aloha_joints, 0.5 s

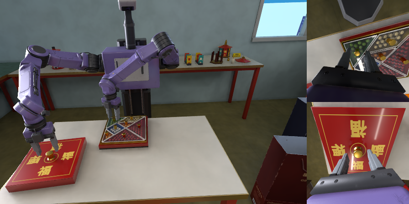R joints 124 47 36 84 -41 -79 27, 559 -363 86, 0 0 -100, -26 96 0, 57. L joints 123 -11 64 104 -43 -64 88, 297 -118 67, 0 0 -100, 45 89 0, 43. Torso joints 684. Base. Camera 1137 66 606, -88 5 -48, 7 100 -3
[2.142, -0.198, 1.112, 1.820, -0.757, -1.109, 1.543, 0.45, 2.159, 0.827, 0.625, 1.473, -0.709, -1.372, 0.479, 0.60, 0.684, 0.000, 0.000, 0.000]

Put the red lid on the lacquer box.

[2.252, 0.154, 1.090, 2.101, -0.755, -1.159, 1.470, 0.45, 2.159, 0.827, 0.625, 1.473, -0.709, -1.371, 0.478, 0.60, 0.684, 0.000, 0.000, 0.000]
